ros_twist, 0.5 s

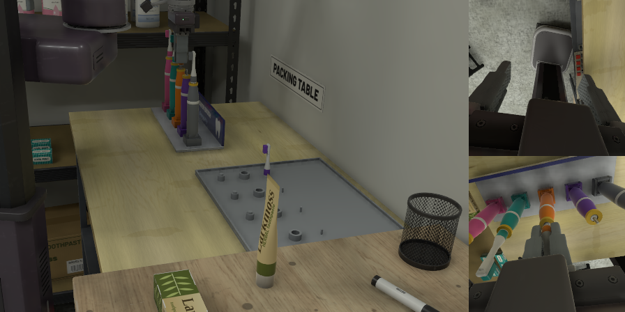R 413 -308 201, 1 0 -100, -93 -36 -1, 13. L 335 103 327, 0 0 -100, 0 -100 0, 94. Base. Camera -1050 -503 549, 92 3 -39, 5 -100 5

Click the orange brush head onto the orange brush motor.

right_twist: {linear: {x: 0.000, y: 0.000, z: -0.012}, angular: {x: 0.00, y: 0.00, z: 0.00}}
right_gripper: {position: 0.000}
left_twist: {linear: {x: 0.000, y: 0.000, z: 0.000}, angular: {x: 0.00, y: 0.00, z: 0.00}}
left_gripper: {position: 0.094}
cmd_vel: {linear: {x: 0.000, y: 0.000}, angular: {z: 0.000}}
